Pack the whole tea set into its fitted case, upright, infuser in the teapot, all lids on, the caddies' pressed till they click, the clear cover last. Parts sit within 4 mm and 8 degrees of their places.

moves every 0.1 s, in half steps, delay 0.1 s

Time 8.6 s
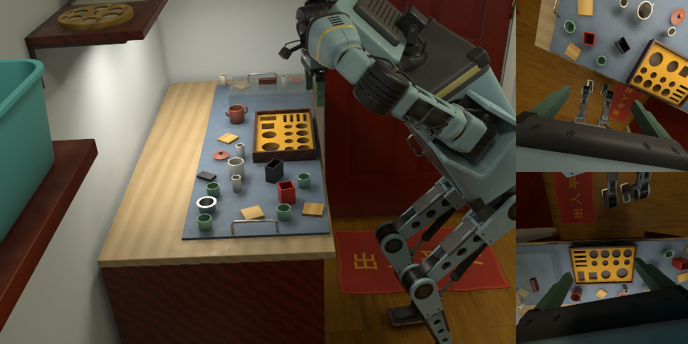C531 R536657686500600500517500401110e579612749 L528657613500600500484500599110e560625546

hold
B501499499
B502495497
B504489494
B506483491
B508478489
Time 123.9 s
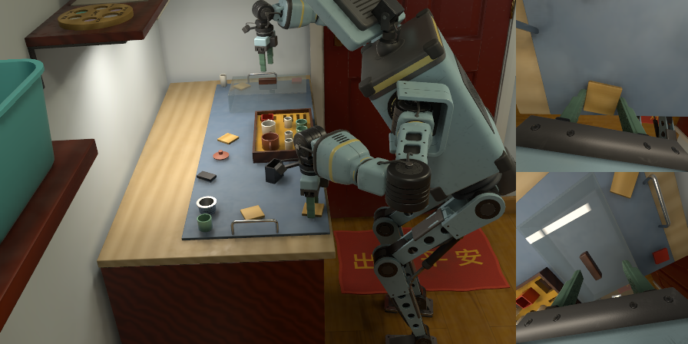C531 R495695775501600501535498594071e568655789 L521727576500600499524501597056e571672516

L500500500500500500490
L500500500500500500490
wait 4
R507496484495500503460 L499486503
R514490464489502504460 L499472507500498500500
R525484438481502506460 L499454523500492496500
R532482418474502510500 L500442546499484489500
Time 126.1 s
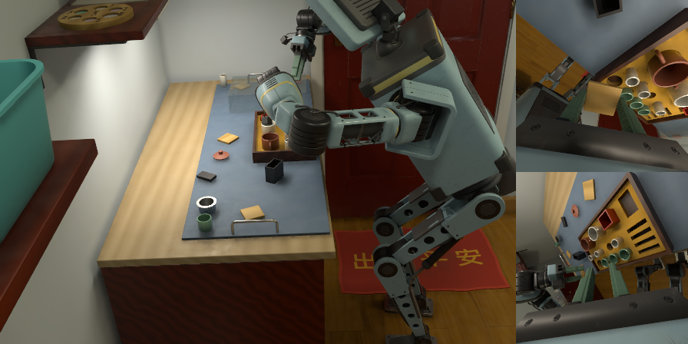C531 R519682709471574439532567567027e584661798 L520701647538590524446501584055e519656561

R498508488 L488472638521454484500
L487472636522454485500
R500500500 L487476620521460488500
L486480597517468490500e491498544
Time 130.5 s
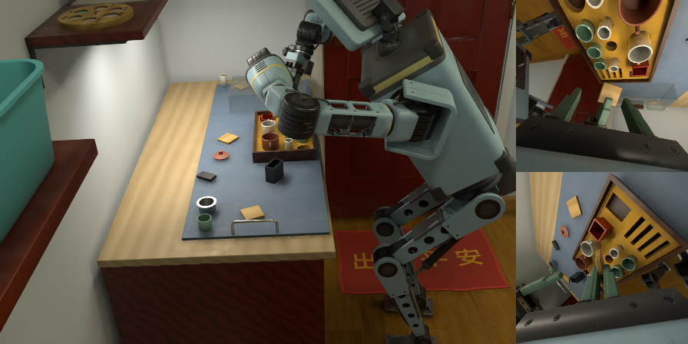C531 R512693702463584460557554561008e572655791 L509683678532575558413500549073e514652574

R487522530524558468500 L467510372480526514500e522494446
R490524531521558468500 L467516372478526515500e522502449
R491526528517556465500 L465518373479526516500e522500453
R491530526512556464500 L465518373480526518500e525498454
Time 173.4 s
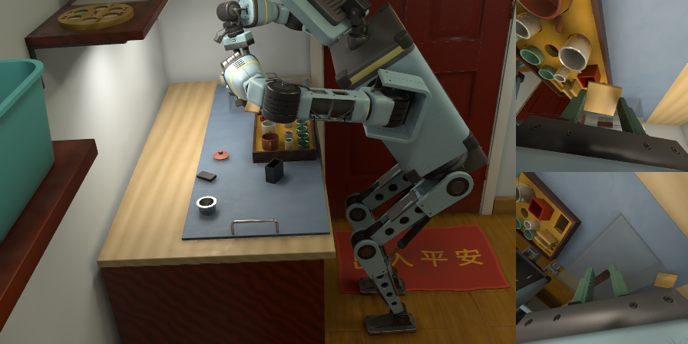C531 R477689757524596482425530559027e528655806 L484697698521582553408500538055e505654598

R536482418480562484500 L530478508521490493500
R536482418479562487500 L515490503511496496500
R534482419476562490500
R532480418475564493500e536498530
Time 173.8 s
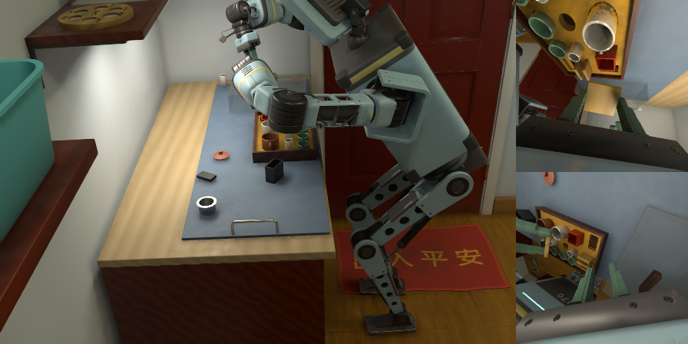C531 R485685739521589459462546580027e531655809 L492692699521570568405500530055e508656590

R530482419475564496500e536494528
R526486416474562499500e531494522
R524492416476560502500e525488516 L500500500
R515500425480550505500
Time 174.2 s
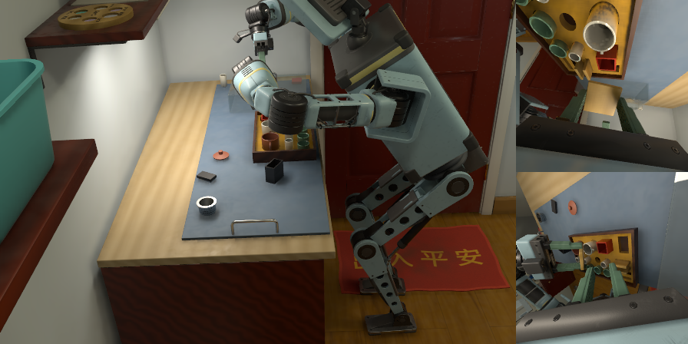C531 R491682722499579439502561579027e538655815 L492692699522570568405500530055e508657590

R508510436484536504500
R501514456490520503500
R498512476
R499506489498502501500
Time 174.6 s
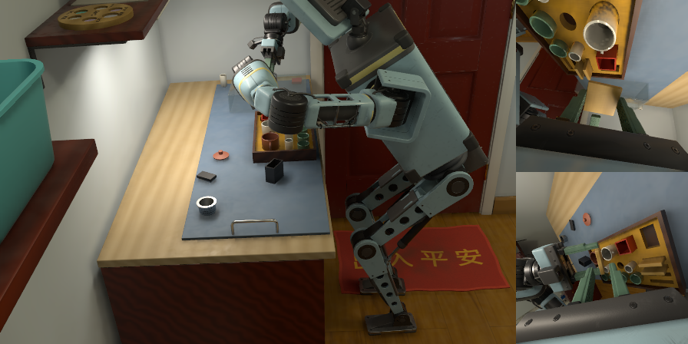C531 R494683708480571433521570568027e538652814 L492692699522570568405500530055e508657590

hold
hold
hold
hold
R495508491
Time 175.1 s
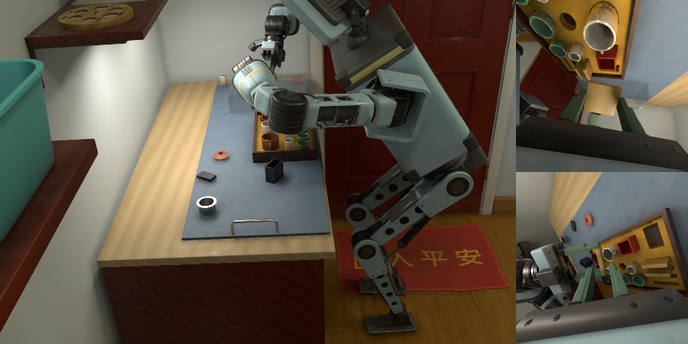C531 R494684706479571433521571567027e537652813 L492692700522570568405500530055e508656590

R490518483
R489526476
R491526475
R493520479
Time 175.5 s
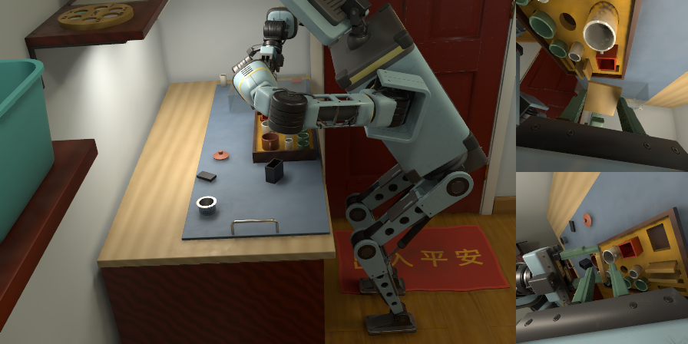C531 R492688703479571433521571568027e534652811 L492692699522570568405500530055e508656590

R497514486
hold
hold
hold
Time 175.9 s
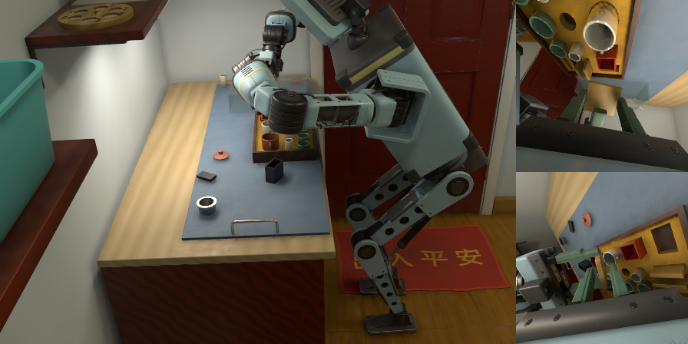C531 R491690700479571433521571567027e531652809 L492692700522570568405500530055e508656590

hold
hold
R500500500500500500473
hold
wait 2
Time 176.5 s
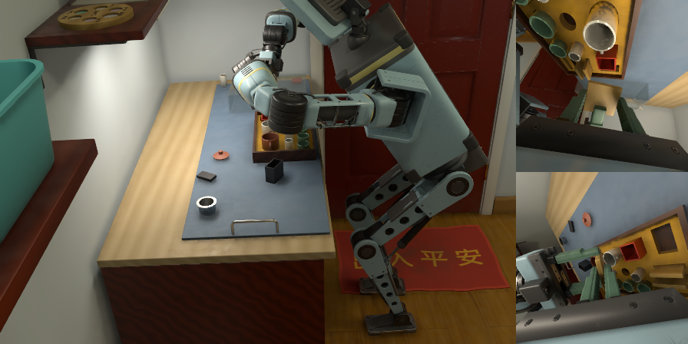C531 R491690700479571433521571567008e531652809 L492692700522570568405500530055e508657590

hold
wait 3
L500500500500500500518
hold
hold
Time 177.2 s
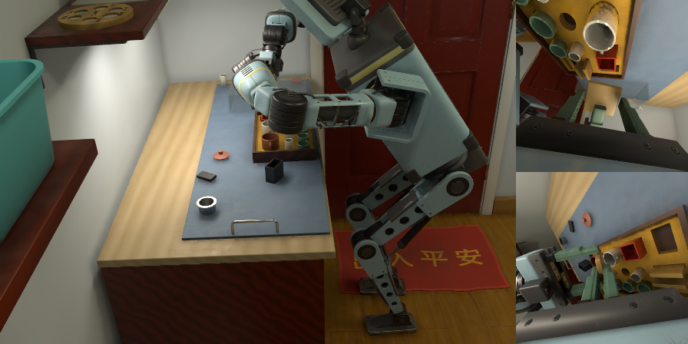C531 R491690700479571433521571568008e531652809 L492692700522570568405500530070e508657590

hold
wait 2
R503500501502494499500 L496490489
R510500501506486499500 L493478472498500501500
R518500504511476499500 L491466448497500502500
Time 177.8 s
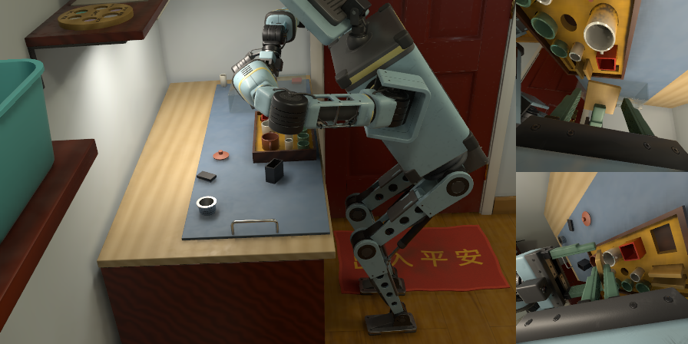C531 R492690700480571433520570568008e531653809 L492691699522570568405500530073e508656589

R527500508514464497500 L493464426492502502500
R534500511520452498500 L496472399484506504500
R537502513525444500500e478492473 L500486378476508507500e543478441
R540502514526440501500e475486468 L508504367471510510500e549480440
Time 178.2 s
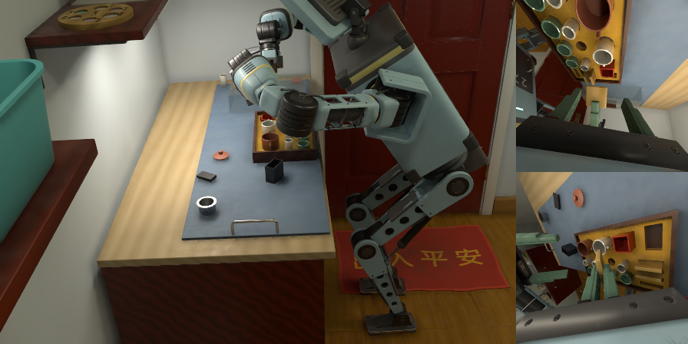C531 R498691702501580440498560580008e529654806 L490684680521577561406500533073e514654580

R538500515525438504500e474486466 L511514365468512513500e552488441
R537502516526438509500e476486465 L511520365468512513500e551496444
R535502517523440512500e479482466 L511520365467510511500e555500446
R533502518521440513500 L511520365468510513500e554506449
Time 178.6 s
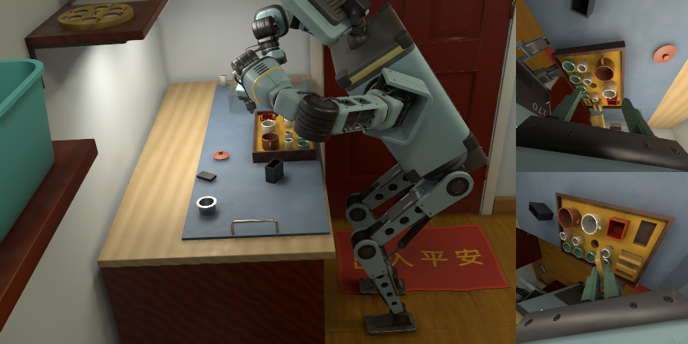C531 R506691706520590461459544580008e523651799 L492687651517590541408499540073e525651567

R531502519520440516500 L511520365467512514500e557510450
R529504518520440519500 L509520366467512514500e557512454
R528506517518440520500 L508520367469510515500e561514457
R527512515515440522500 L507518379472510516500
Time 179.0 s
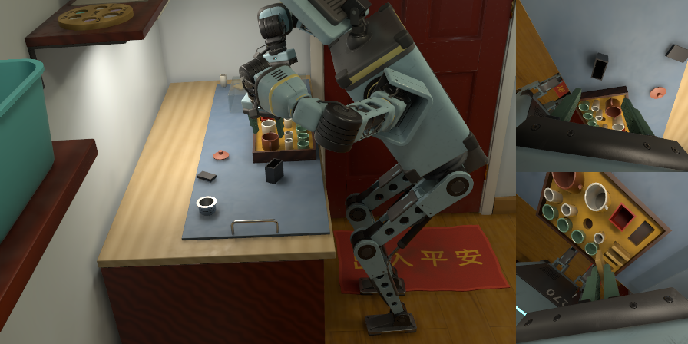C531 R513691710520597484422526558008e520647793 L494690622509598518412500547073e537653556

R527520515511440524500 L507514395476508514500
R524536514508440523500 L506510421480506509500
R522550511506444522500 L504508445485504506500
R516560507503460517500e494518501 L500506472
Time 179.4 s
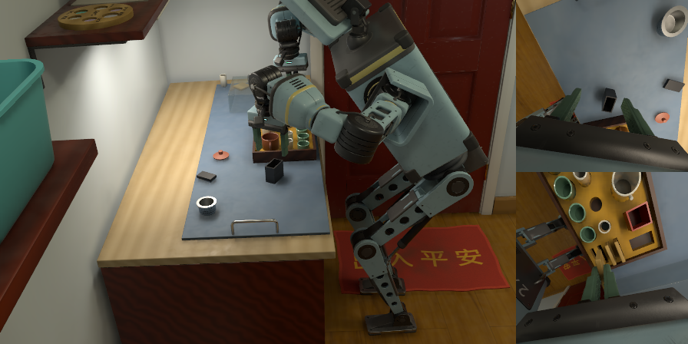C531 R518697712507600499402507518008e519646790 L496693602501600502414500551073e549658549

R509560504500478509500e495520503
R504546503
R501526502500498500500
R500510500
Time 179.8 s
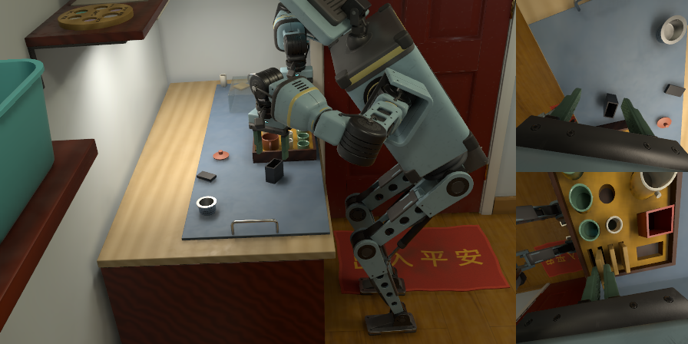C531 R520708713501600500400501503008e517651790 L495694599500600500414500552073e550659548

hold
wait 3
R500502500
R500506500499498503500
R500510500
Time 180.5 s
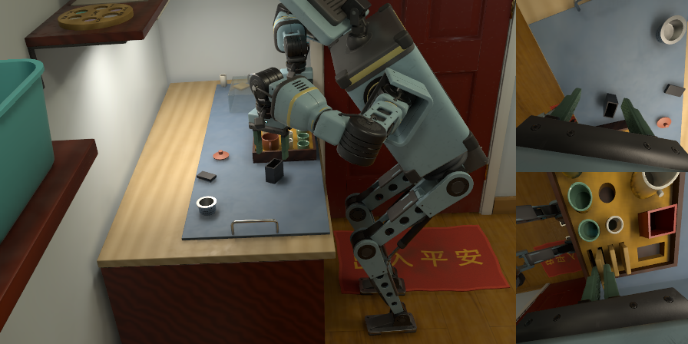C531 R520709713501600500400501503008e517652790 L495694600500600500414500552073e550659548

R500512500
R500512500
R500512500
R500512500
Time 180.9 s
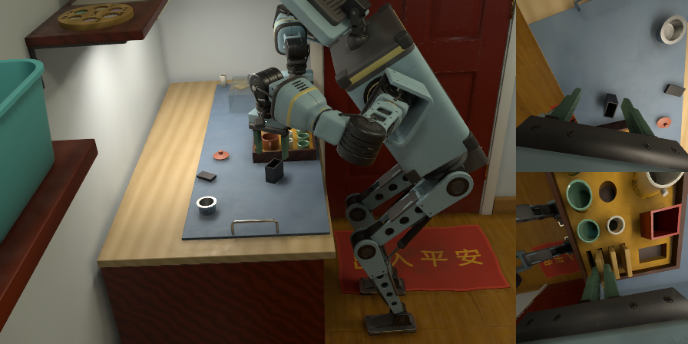C531 R520711713500600500400500502008e516653790 L495694600500600500414500552073e550659548

R500512500
R500510500
R500510500
R500512500
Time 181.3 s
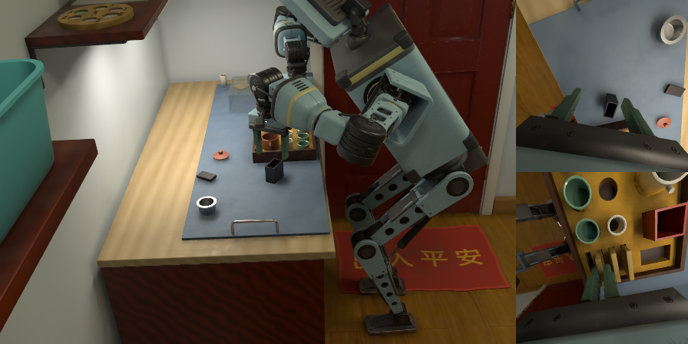C531 R520714713500600500400500502008e516654790 L495694600500600500414500552073e550659548

R500512500
R500512500
R500510500498500501500
R500506500
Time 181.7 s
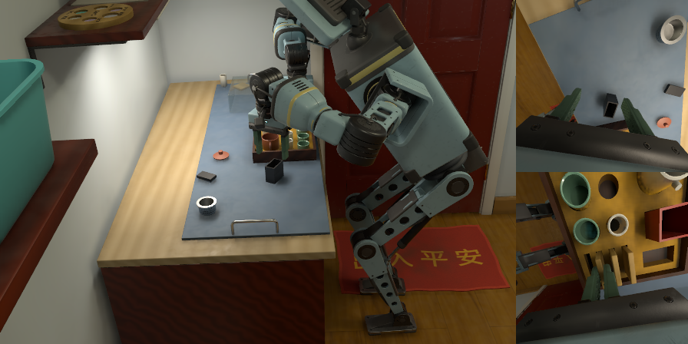C531 R520717713500600500400500502008e516656790 L495694600500600500414500552073e550659548

hold
hold
R500504500500500500510
R500502500500500500505
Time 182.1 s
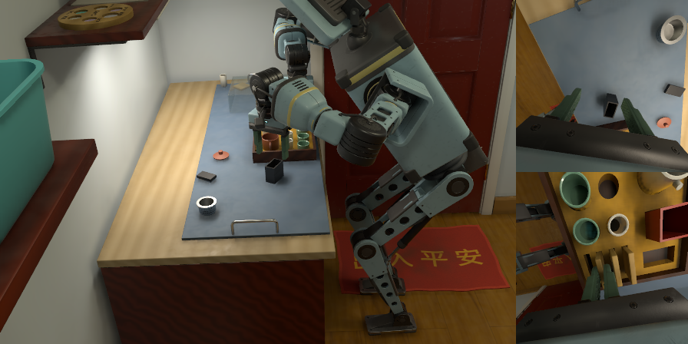C531 R520717713499600499400499502008e516656790 L495694599500600500414500552073e550659548

hold
R500498500
hold
hold
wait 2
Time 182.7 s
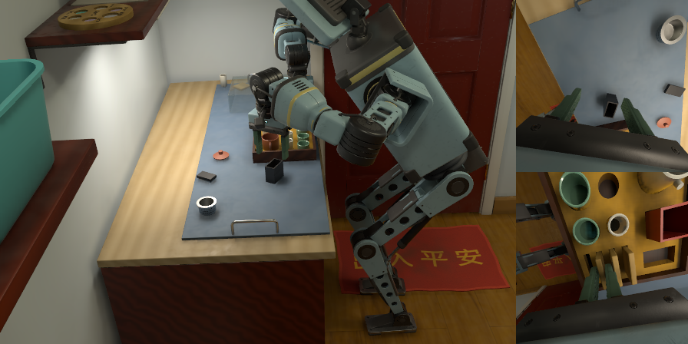C531 R520717713499600499400499502013e516656790 L495694600500600500414500552073e550659548

R500482500 L500504512500502500481
R499462503 L500512525
R492440511500502500500 L501522543
R486426524500506500500e528460525 L502530556
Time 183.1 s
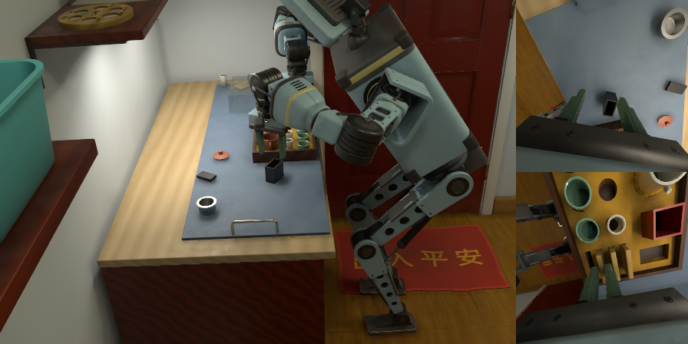C531 R520711714499600499400499502013e516654791 L495695603500600500415500552054e549659549

R472424552500514500500 L502536565
R457436582500520500500 L503540570e461486524
R446460599500524500500 L502540561e464492522
R441480607502526499500 L500536546
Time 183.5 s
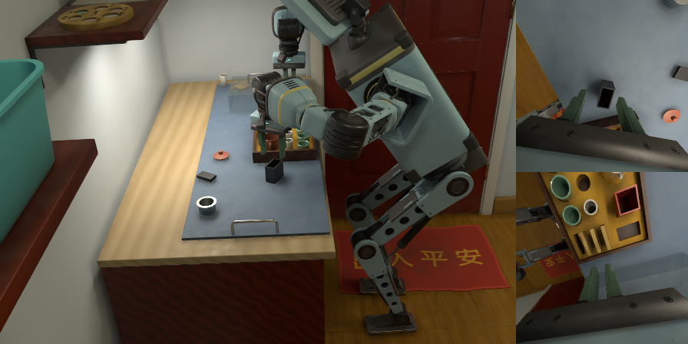C531 R513696727499600499401499514013e525649801 L496703617500600500415500553054e541657553

R438490611502528499500 L500530525
R438492611502528499500 L501520511
R438492611500528500500e548516540
R437490612500528500500e540510530 L500502500
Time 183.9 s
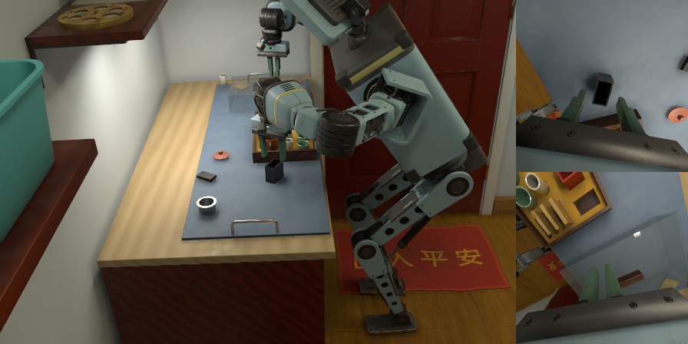C531 R500694751500600500406500534013e537654814 L496709622500600500415500553054e537657556

R437490612503526501500e532510524
R436492610503526501500e523510517
R436492610503528501500e512510509
R436490610501528502500e505506504
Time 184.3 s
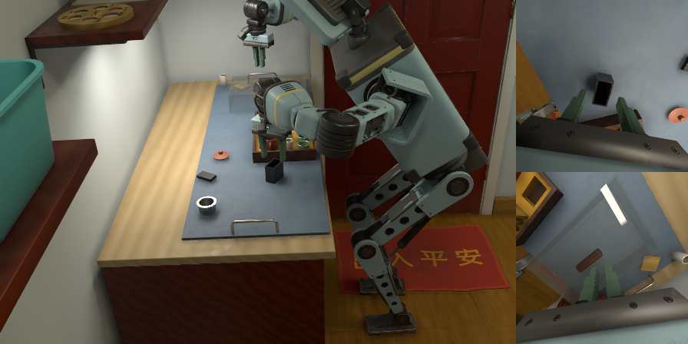C531 R486692775500600500415500552013e545656820 L496709622500600500415500553054e537658556

R436490610500528500500e496498497
R437494609502526499500
R442500597503524501500
R450510583503522501500
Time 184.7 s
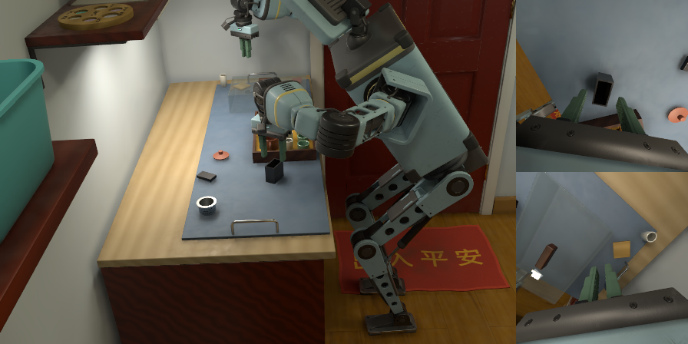C531 R473690799501600500427501568013e544657820 L496709622500600500415500553054e537657556

R463520557503514501500
R476528532501508502500
R488520511
hold
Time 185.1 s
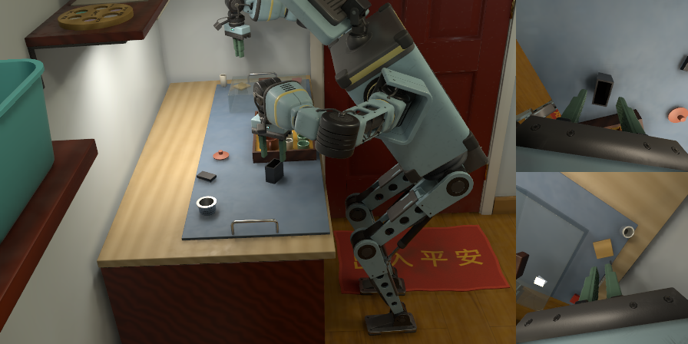C531 R467695810501600500434501575013e541658818 L496709622500600500415500553054e537657556

R499500498503500501500
hold
hold
R500500500
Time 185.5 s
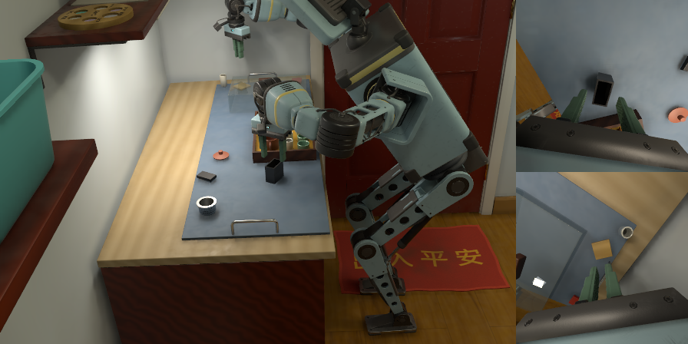C531 R467695810500600501434499575013e541658818 L496709622500600500415500553054e537657556

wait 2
L498514501
L499528503498500501500
L501538502
L500538500
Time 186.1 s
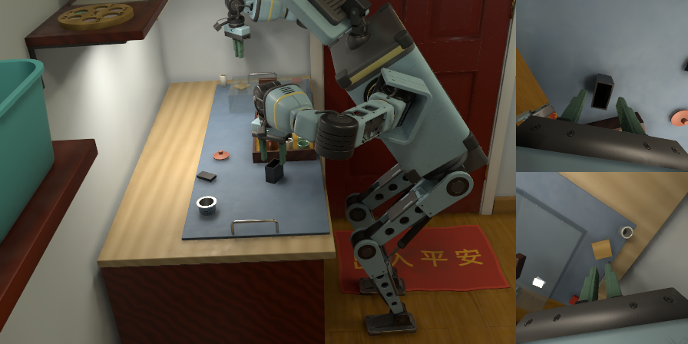C531 R467695810500600501434499575013e541658818 L496712622500600500415500552054e536659556

L500530500
L500518500
L500508500
hold
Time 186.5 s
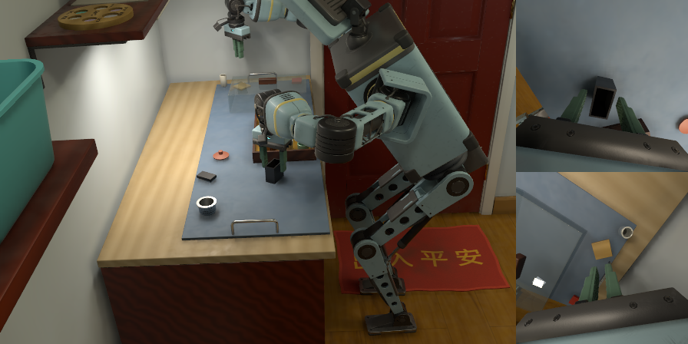C531 R467695810500600501434499575013e541658818 L496718622500600500415500553054e536661556

L500500500
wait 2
L500500500500500500460
L500500500500500500460
L500500500500500500460
L500500500500500500460
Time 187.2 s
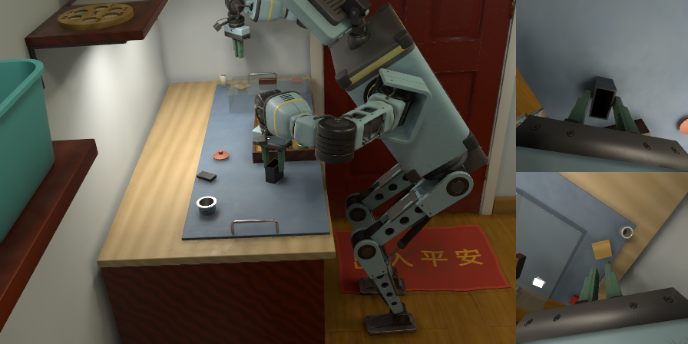C531 R467695810500600501434499575013e541658818 L496719622500600500415500553034e536661555

hold
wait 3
L500488500
L500472500
L500450504
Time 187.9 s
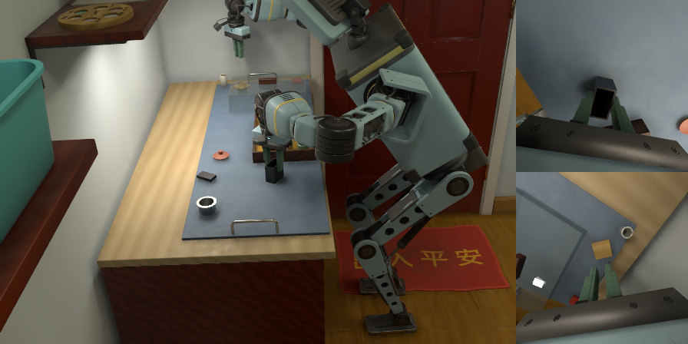C531 R467695810500600501434499575013e541658818 L496718622500600500415500553031e536661555

L499432514500504500500e493464513
L498420538500512500500
L498418565500522500500
L496440592500530500500
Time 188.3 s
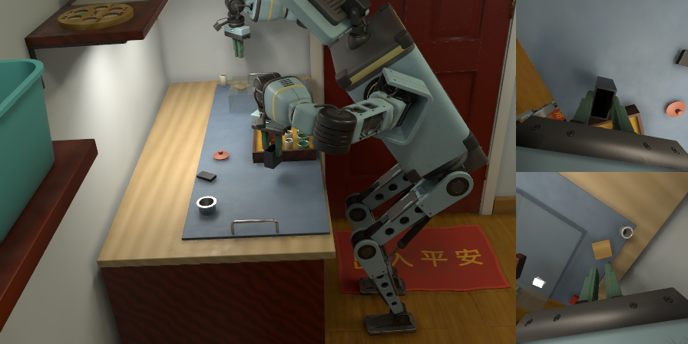C531 R467695810500600501434499575013e541658818 L496704626499600500417500556031e534654558

L496466608500534500500e435460580
L497484617500536500500e434468590
L496490619500538500500e437476595
L498492618502538499500e444480600
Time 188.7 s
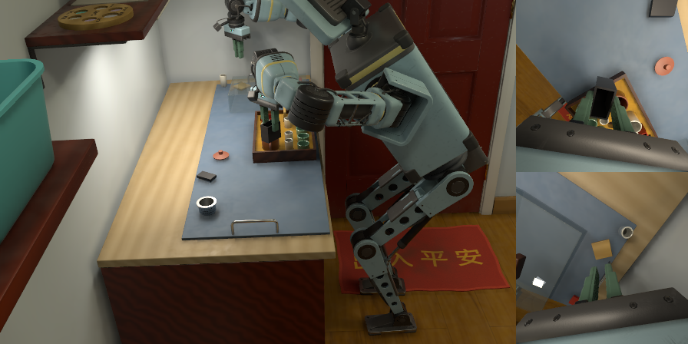C531 R467695810500600501434499575013e541658818 L495695648499600499433500574031e520646575

L497490617502538499500
L495490618501538502500
L495490618501538502500
L496492619503538501500e473496611
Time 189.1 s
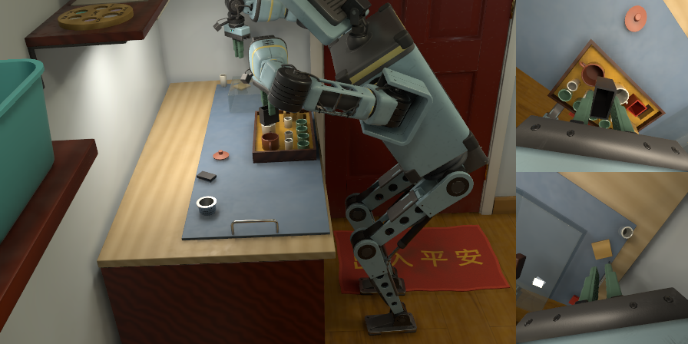C531 R467695810500600501434499575013e541658818 L495693674500600500457500590031e509643598

L497492617502538499500e483496613
L497496617501538502500e490500613
L496506615501536502500e497508612
L496536599501530502500
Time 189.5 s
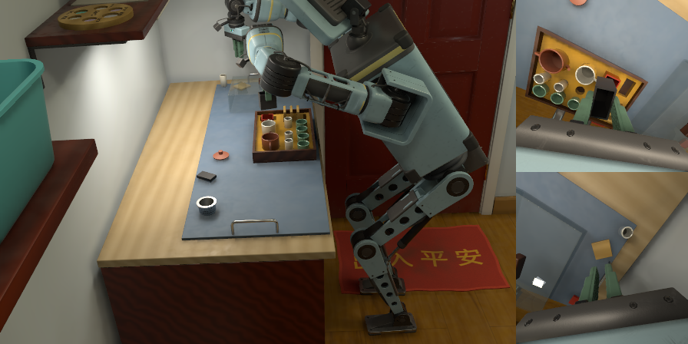C531 R467695810500600501434499575013e541658818 L494692696501600500481500598031e505642622

L497568575500524500500
L497576543500514500500
L496568518501506502500
L497546504
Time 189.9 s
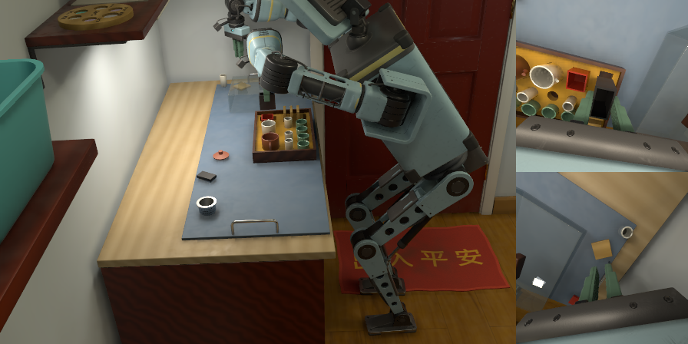C531 R467695810500600501434499575013e541658818 L494703716500600499503501600031e504649639

L499526498
L499512498
hold
hold
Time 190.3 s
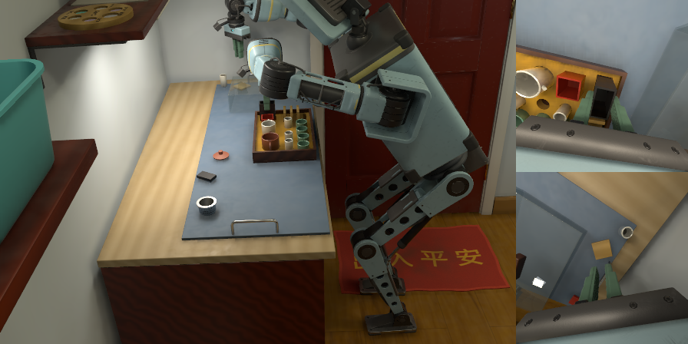C531 R467695810500600501434499575013e541658818 L494710717499600500503500600031e503653639

hold
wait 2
L500500500499500498500
L500502500493500492500
L501504502486500487500
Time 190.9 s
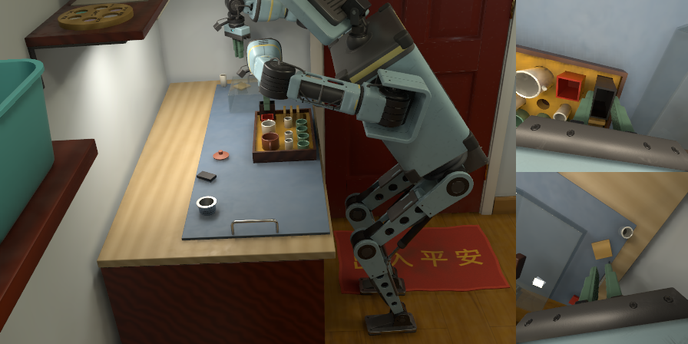C531 R467695810500600501434499575013e541658818 L494710717501600499503501600031e503653639

L501508502e506498527
L501510502496500497500e503498510
L498506501
L496502505
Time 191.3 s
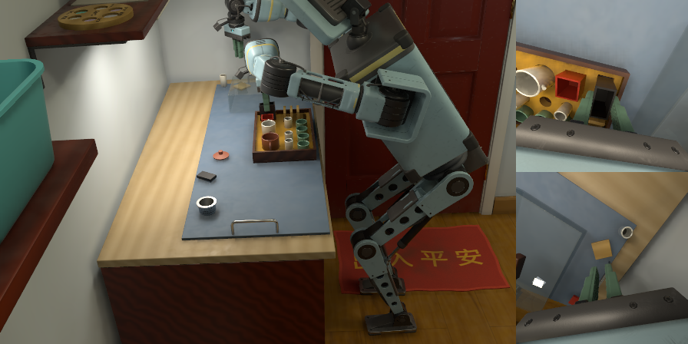C531 R467695810500600501434500575013e541658818 L494712717506600493503506600031e504654644

L494498506
L496500505
L500502500504500503500
L502504499508500507500
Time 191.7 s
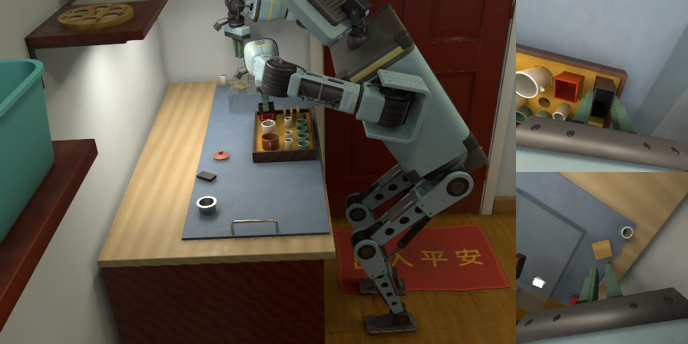C531 R467695810500600501434499575013e541658818 L493712718506600493503507600031e504654645

L501506497509500508500
L503506496508500507500
L503506496506500503500
L502510499
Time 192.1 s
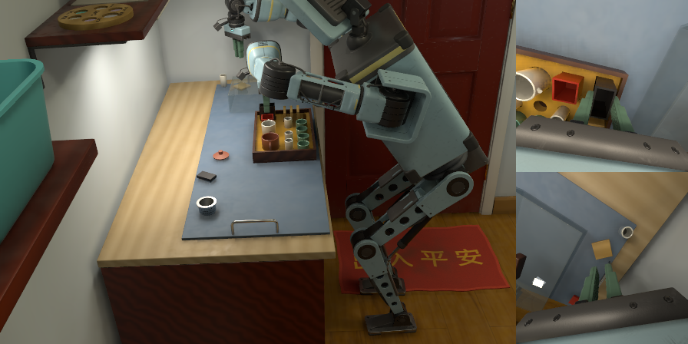C531 R467695810500600501434499575013e541658818 L494713717500600500503500600031e503654640

L502514499
L502518499
L502522499
L502526499
